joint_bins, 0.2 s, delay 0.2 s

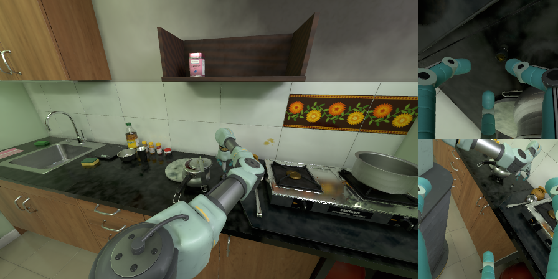R joints 57 44 -13 127 -81 91 -124, 331 -106 403, -12 94 -32, 99 8 -13, 142, tips 0 -82 147, 71 41 147, -71 41 147. L joints 81 16 80 61 83 99 122, 538 651 123, 22 19 -96, -64 -71 -29, 50, tips 0 33 147, 29 -16 147, -29 -16 147. Torso joints 455. Camera 75 80 617, 48 78 -40, 85 -52 0

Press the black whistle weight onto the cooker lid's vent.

128 128 128 128 128 128 128 255 128 128 128 128 128 128 128 128 128 126 129 129 126 130 126 130 90 128 128 128 128 128 128 128 128 128 128
